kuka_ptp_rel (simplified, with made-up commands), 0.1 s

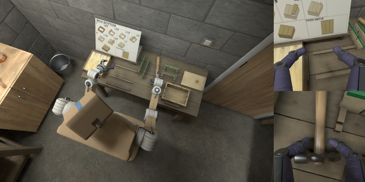R joints 33 -6 -3 65 -1 -71 83, 577 -194 25, 44 10 -89, 22 -97 0, 40, tips 0 -28 146, 0 28 146. L joints 12 -8 2 121 -10 -77 89, 519 225 201, 81 -11 -57, -14 -99 0, 59, tips 0 38 146, 0 -38 146. Torso joints 563. Base. Camera -4 -227 1385, 29 12 -95, 35 -94 -1

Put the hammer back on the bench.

R: PTP_REL {A1 0.01, A2 0.03, A3 0.10, A4 -0.22, A5 -0.04, A6 0.21, A7 -0.06}
R: GRIP(39.3)
L: GRIP(59.8)
